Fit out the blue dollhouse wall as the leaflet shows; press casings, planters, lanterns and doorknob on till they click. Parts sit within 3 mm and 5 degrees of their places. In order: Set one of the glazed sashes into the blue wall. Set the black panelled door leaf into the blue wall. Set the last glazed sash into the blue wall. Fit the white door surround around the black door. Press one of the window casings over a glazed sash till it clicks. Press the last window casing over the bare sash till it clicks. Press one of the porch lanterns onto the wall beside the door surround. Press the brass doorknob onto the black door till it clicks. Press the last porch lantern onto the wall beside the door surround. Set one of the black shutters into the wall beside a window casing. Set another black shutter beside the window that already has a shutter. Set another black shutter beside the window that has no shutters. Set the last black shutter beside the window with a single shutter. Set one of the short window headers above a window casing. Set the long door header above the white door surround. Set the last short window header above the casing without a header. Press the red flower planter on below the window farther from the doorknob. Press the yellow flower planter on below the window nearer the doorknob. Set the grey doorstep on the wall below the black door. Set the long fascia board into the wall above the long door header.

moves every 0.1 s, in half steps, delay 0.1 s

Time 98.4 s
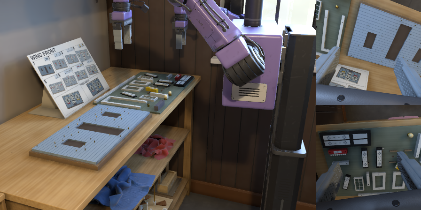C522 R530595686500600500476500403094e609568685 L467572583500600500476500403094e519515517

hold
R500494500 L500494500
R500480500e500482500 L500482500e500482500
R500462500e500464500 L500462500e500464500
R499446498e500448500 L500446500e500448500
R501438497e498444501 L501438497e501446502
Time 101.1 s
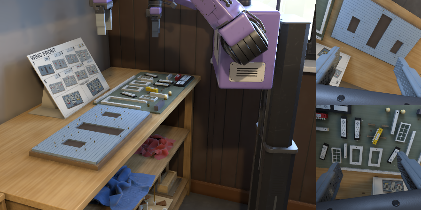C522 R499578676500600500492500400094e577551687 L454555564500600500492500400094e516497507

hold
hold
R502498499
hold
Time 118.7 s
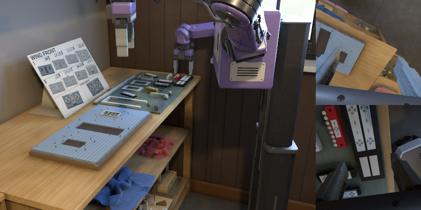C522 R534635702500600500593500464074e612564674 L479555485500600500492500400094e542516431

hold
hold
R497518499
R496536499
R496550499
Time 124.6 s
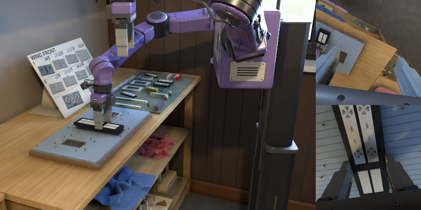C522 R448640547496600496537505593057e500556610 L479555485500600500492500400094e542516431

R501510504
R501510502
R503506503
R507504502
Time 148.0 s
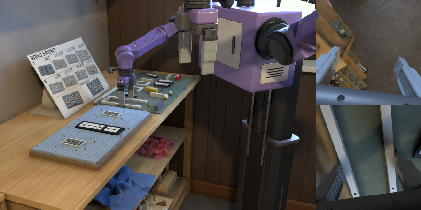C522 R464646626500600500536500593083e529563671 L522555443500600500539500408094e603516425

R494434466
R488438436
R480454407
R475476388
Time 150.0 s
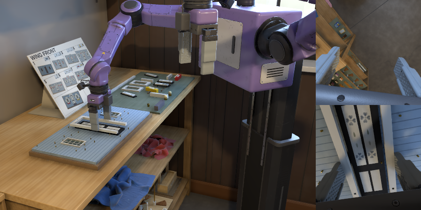C522 R447641548500600500536500593083e474545617 L522555443500600500539500408094e603515425

hold
R500500500
hold
R498502501500502500500
R498502501
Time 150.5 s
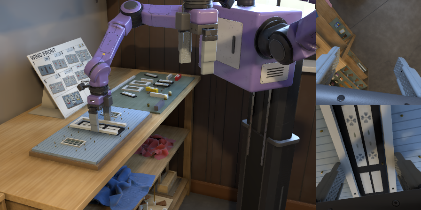C522 R446641548500600500536500593083e474546617 L522555443500600500539500408094e603515425

R498504501
R500504500
R500506500
R500508500
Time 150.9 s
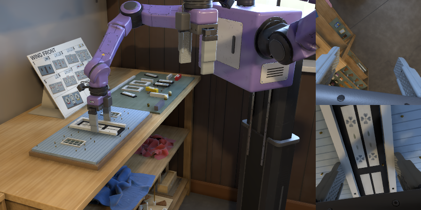C522 R446642548500600500537500593083e474546616 L522555443500600500539500408094e603515425

R500508500
R500508500
R500506500
hold
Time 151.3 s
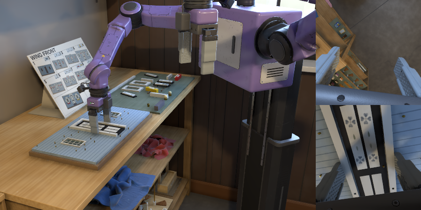C522 R446643548500600500537500593083e474547616 L522555443500600500539500408094e603515425

hold
R500502500500500500510
hold
hold
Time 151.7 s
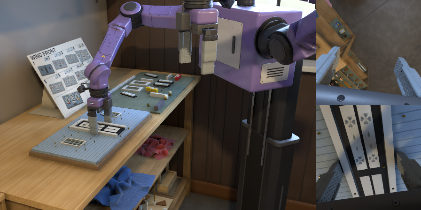C522 R446644548500600500537500593093e474547616 L522555443500600500539500408094e603515425

hold
R500496500
R501476502
R501458510
R506452540
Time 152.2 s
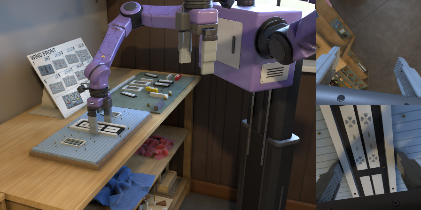C522 R446643548500600500537500593093e474547616 L522555443500600500539500408094e603515425

R513462578
R518478610
R520488627
R521498635
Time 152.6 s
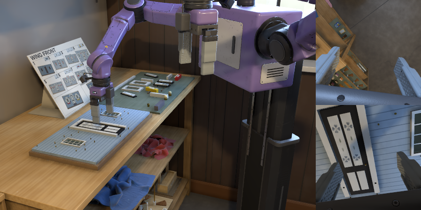C522 R448636559499600500537500593093e478542628 L522555443500600500539500408094e603515425

R521500635
R521502635
R522502632
R523502634
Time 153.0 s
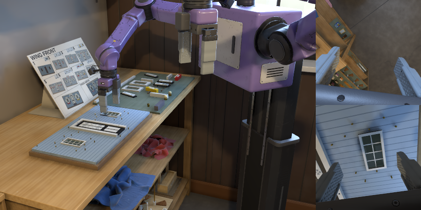C522 R451635582499600499537501593093e489543648 L522555443500600500539500408094e603515425

R523502634
R523504634
R520504633
R520504633
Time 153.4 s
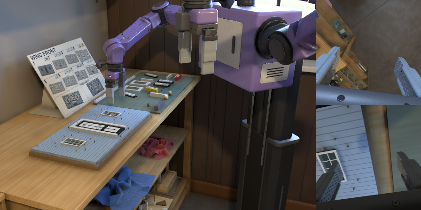C522 R455635606499600499537501593093e509552665 L522555443500600500539500408094e603515425

R521502635
R521502637
R522504639
R521502637
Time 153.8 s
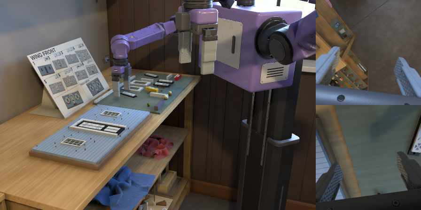C522 R460636632499600499537501593093e534565672 L522555443500600500539500408094e603515425

R521502637
R521502635
R519502631
R517502619
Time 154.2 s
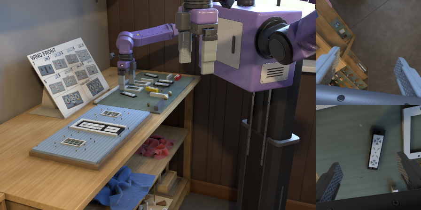C522 R463636652500600499537501593093e543567672 L522555443500600500539500408094e603515425

R516500603
R512500581
R509500561
R504500535
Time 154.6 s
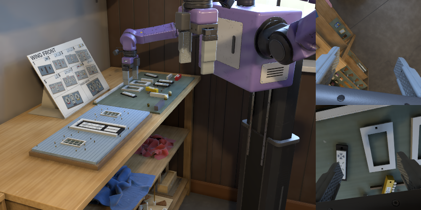C522 R466636671500600499537501593093e549566672 L522555443500600500539500408094e603515425

hold
R501500504
hold
hold
R502518499500498500483
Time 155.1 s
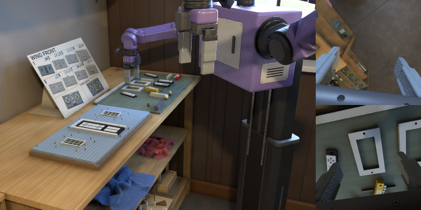C522 R467636675500600500537500593093e549566672 L522555443500600500539500408094e603515425

R502536499
R502550499
R500550500
R500542500
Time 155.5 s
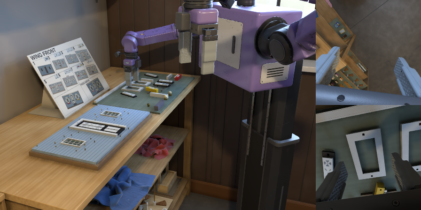C522 R467641675500600500536500593076e549567672 L522555443500600500539500408094e603515425

R500532500
R500518500
hold
hold
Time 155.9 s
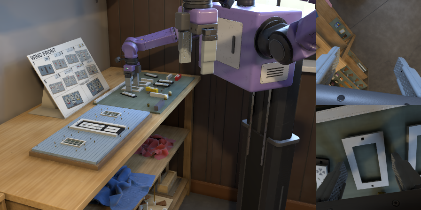C522 R467648675500600500536500593076e547569672 L522555443500600500539500408094e603515425

hold
R500500500502500499460
R500500500502500499460
R499500498500500500460
R500500500500500500490
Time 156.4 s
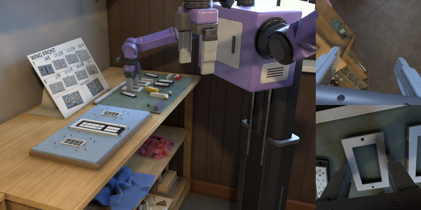C522 R467648675500600501536499593059e547569672 L522555443500600500539500408094e603515425

R500486500500500500490
R502464499500500500490
R496444484
R491432457
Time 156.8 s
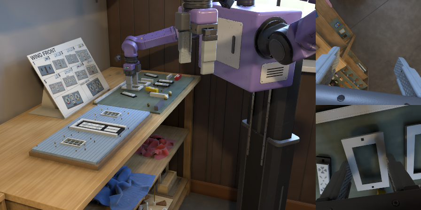C522 R467644675500600500536500593059e548568672 L522555443500600500539500408094e603515425

R481440424
R473458395500500500500
R469480377
R465492368498500501500
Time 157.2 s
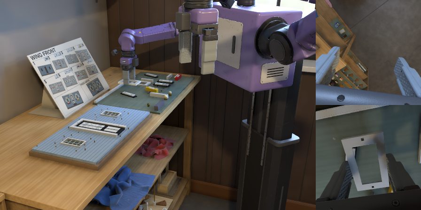C522 R463635659500600501536499593059e544566673 L523555443500600500539500408094e603515425

R467498367
R467500367496500501500
R467500367
R467500367497500503500
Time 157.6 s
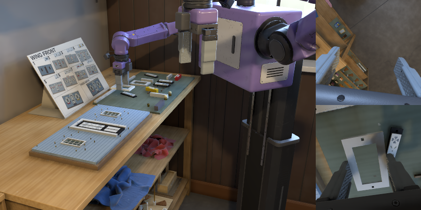C522 R457634638500600500536500593059e535565672 L522555443500600500539500408094e603515425

R465500368
R465500368
R465500368
R466498370496500501500e378424433
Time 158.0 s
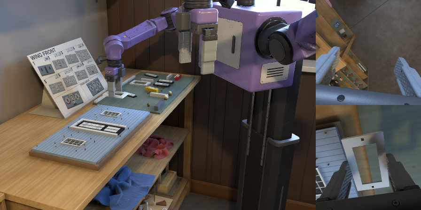C522 R450635612498600500536501593059e511553666 L522555443500600500539500408094e603515425

R465498368
R467500367
R467500365497500503500
R467500365
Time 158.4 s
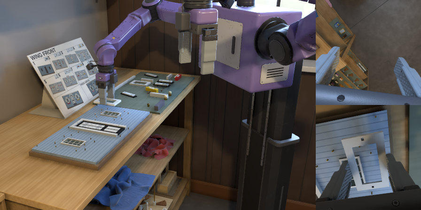C522 R445635592498600499536501593059e495545655 L522555443500600500539500408094e603516425

R465500366497500503500
R464500364
R467500365496500501500
R466500363
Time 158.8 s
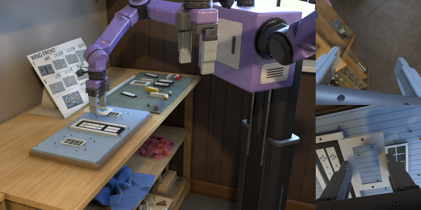C522 R439635569497600499536502593059e481541635 L522555443500600500539500408094e603516425

R465498366497500503500
R465498366497500503500
R465500368
R465502368497500503500
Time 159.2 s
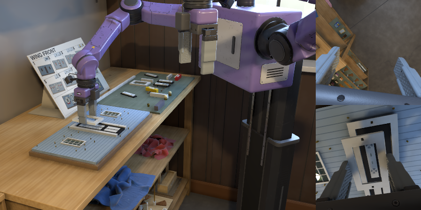C522 R433635546497600498536503593059e474542615 L522555443500600500539500408094e603516425

R467508378
R470514394
R479524418
R485530446
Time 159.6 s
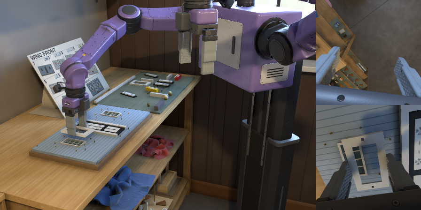C522 R428636525496600498536504593059e473548593 L522555443500600500539500408094e603516425

R489530470
hold
R497508497498500501500
hold
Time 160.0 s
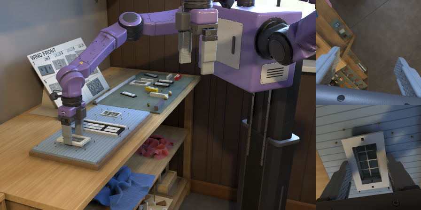C522 R426641520495600497536505593059e474554584 L522555443500600500539500408094e603516425

hold
hold
R499504503498502501500
R499506503
R499506503
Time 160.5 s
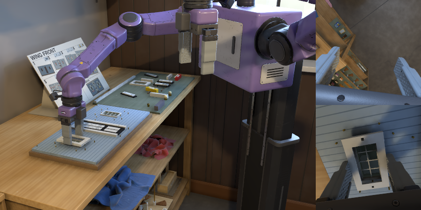C522 R426642520495600496537506593059e474554585 L522555443500600500539500408094e603516425

R497504499
hold
R497502499503500497500
R497502499504500494500
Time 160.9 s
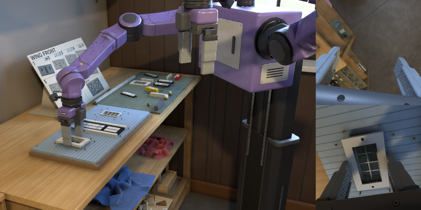C522 R426642520496600496537505593059e474555584 L522555443500600500539500408094e603516425

R498504501506500494500
R498506501506500494500
R500506500
R500508500
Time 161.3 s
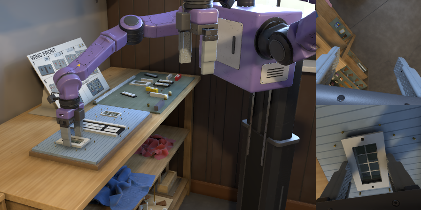C522 R426643520500600500537500593059e475557580 L523555443500600500539500408094e603516425

hold
hold
hold
R500510500
R500518500
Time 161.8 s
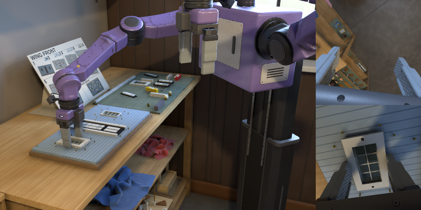C522 R426643520500600500537500593059e476557580 L523555443500600500539500408094e603516425

R500524500
R500528500
R500530500
R500526500
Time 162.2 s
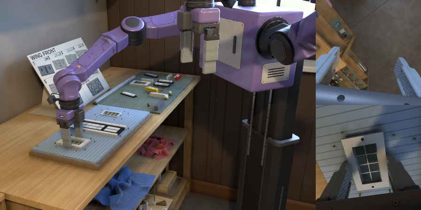C522 R426643520499600500537501593059e476558579 L523555443500600500539500408094e603516425

R500516500
R500506500
R500500500
R500494500
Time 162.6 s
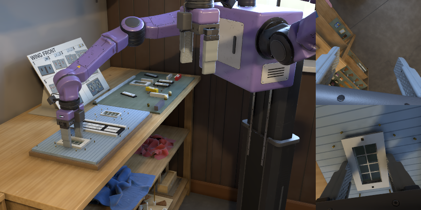C522 R426644520500600500537500593059e476557580 L523555443500600500539500408094e603516425

hold
hold
hold
R500494500500500500510
hold
